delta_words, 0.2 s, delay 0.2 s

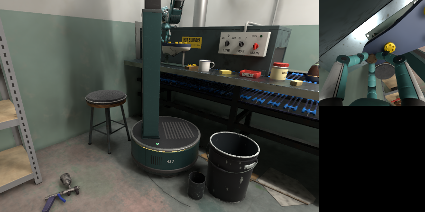R 54 24 1742, 0 100 0, -27 0 -96, 22, tips 0 -19 152, 17 10 151, -17 10 152. Base. Camera 910, 1 35 94, 100 -3 0

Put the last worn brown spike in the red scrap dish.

R up 8 ccw 2 close 15t500506497i492495496m509494495 B500500500
